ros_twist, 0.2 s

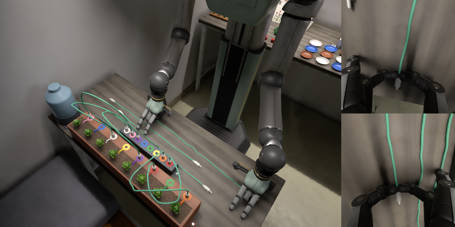R 496 -88 0, 14 -2 -99, 99 -6 14, 0, tips 0 -11 127, 23 85 142, 0 6 129, -23 88 140. L 534 414 0, 14 0 -99, -99 -1 -14, 0, tips 0 11 126, 23 -88 141, 0 -6 129, -23 -88 140. Base. Camera 968 396 855, -50 -41 -76, -64 77 0

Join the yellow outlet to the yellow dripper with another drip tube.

right_twist: {linear: {x: -0.002, y: 0.016, z: 0.073}, angular: {x: 0.00, y: 0.00, z: 0.00}}
right_gripper: {position: 0.000}
right_thumb: {thumb_x: 0.000, thumb_y: -0.008, thumb_z: 0.006}
right_index: {index_x: 0.000, index_y: -0.004, index_z: 0.005}
right_middle: {middle_x: 0.000, middle_y: 0.010, middle_z: 0.012}
right_ring: {ring_x: 0.000, ring_y: -0.008, ring_z: 0.003}
left_twist: {linear: {x: -0.002, y: -0.016, z: 0.068}, angular: {x: 0.00, y: 0.00, z: 0.00}}
left_gripper: {position: 0.000}
left_thumb: {thumb_x: 0.000, thumb_y: 0.000, thumb_z: 0.000}
left_index: {index_x: 0.000, index_y: -0.004, index_z: -0.007}
left_middle: {middle_x: 0.000, middle_y: 0.000, middle_z: 0.000}
left_ring: {ring_x: 0.000, ring_y: 0.000, ring_z: 0.000}
cmd_vel: {linear: {x: 0.000, y: 0.000}, angular: {z: 0.00}}
